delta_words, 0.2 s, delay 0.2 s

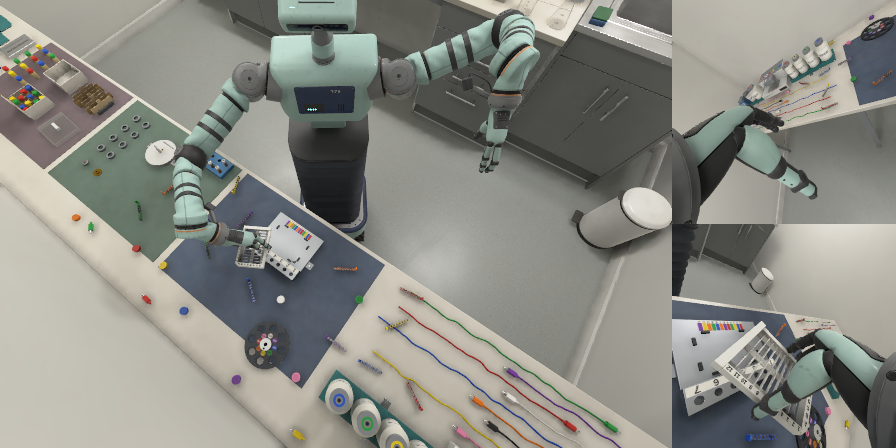R -268 855 284, 6 100 -3, 99 -6 -10, 58, tips 13 -9 104, 12 86 104, 5 37 56. L 348 634 454, 0 100 0, 0 0 100, 81, tips 13 10 103, 18 -89 104, 3 -90 105. Base. Camera 1012, -2 92 38, 100 2 0

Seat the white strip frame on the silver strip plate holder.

R right 35 down 2 away 28 ccw 17 close 15t500508502i500492502m500500500 L right 0 B500500500
